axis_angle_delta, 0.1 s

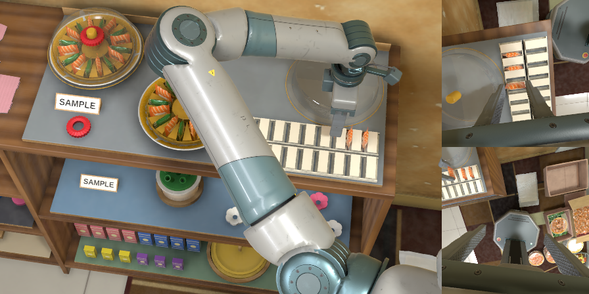R 356 64 1145, 0 0 -100, 0 -100 0, 128. L 495 360 908, 0 0 -100, -94 -34 0, 44. Base. Camera -352 167 2213, 44 25 -86, 47 -88 -1

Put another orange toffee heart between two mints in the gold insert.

right position: 0.0 0.0 0.0
left position: -0.7 1.8 3.0; rotation: -0.01 0.02 1.00 4.8; gripper: 4.2
base: 0.0 0.0 0.0
